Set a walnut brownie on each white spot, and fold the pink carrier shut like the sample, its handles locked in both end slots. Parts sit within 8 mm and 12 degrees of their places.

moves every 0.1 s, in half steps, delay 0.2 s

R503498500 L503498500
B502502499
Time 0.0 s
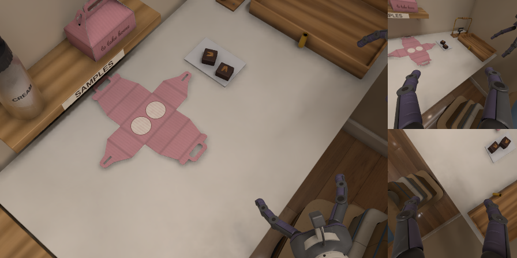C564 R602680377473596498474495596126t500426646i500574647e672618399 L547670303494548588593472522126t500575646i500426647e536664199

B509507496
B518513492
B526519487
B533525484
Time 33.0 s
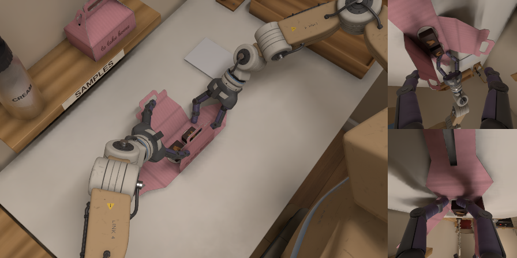C564 R504744375447574459561500421014t500485646i500515646e593666407 L484714357534570562442464573126t500574646i500426647e466658255

L464528522476484481500i500501500
Rt500498501i500505502 L478528514475490479500
L490526506476496478500
L494512502486498486500
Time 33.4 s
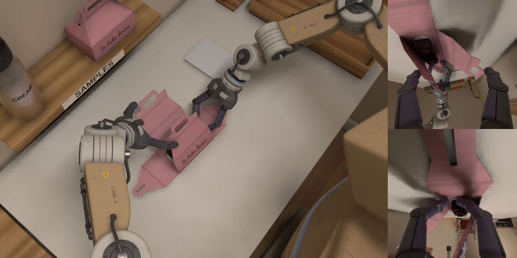C564 R504744375447574459561500421014t500485646i500515646e593666407 L475721362537576553428488568126t500574646i500428647e471659269

hold
hold
L502498496
R502498499500500500500
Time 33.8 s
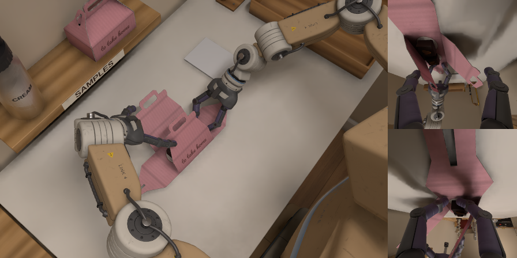C564 R504744375446574459561500421014t500484646i500515647e593666407 L473724363544577547427500568126t500574646i500427647e477661281

hold
R500498497t500499501
Rt500501500
R502496499i500503501
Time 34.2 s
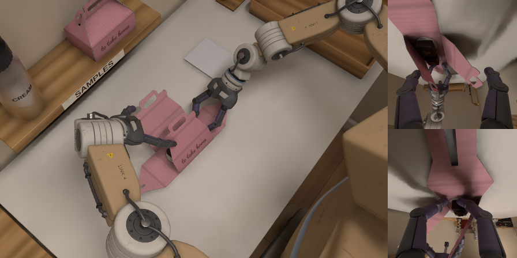C564 R504744376446574459561500421017t500483647i500517647e593666407 L473724363543577547426500568126t500574646i500427647e477661281

Ri500502501
R502498499t500501499i500500501
Ri500499500
R502496499i500498500
Ri500498499
Ri500498499 Li500499500
Ri500498499 Li500499500
Li500500501
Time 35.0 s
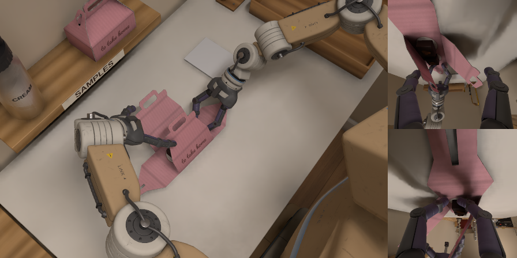C564 R504744376447574459561500421016t500485646i500517648e593666407 L473724363543577547426500568126t500574646i500427647e477661280

R502502496t500493500i500505499 L509498492t500490499i500512500
R503508495 L518496485t500489499
R505508493500500497500 L523494478t500489499
R505506496502500496500i500506501 L528492474t500492500i500510500
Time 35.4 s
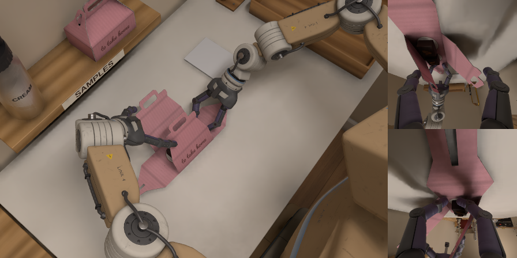C564 R504744375446574459561500421018t500482646i500516646e593666407 L474724362543577547426500568120t500568647i500432647e477661280

R503504497508498494500t500497501i500506501 L528494474t500493500i500512500
R502498496512496490500t500497501 L528494474t500494500
R502496493516492484500t500496501i500506501 L528494474t500494500i500504500
R502494490520490483500i500506502 L526492475t500501501i500502500
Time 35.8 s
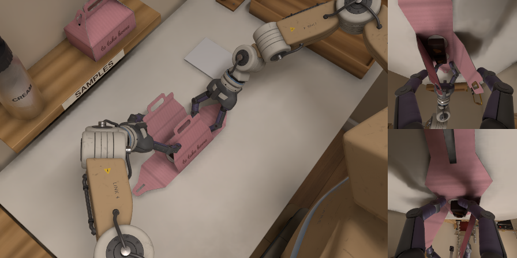C564 R504744375449577461562501422023t500479645i500519646e592665407 L480723357543577547426500567096t500557646i500445647e472660272

R501494489523490481500t500499501 L525492477t500497501i500511500
R504496489525490479500t500501500i500505502 L522492479t500491501i500521499
R502498490523492484500t500502500 L516494484t500486500i500523498
R500504494518492487500 L512494490i500518498
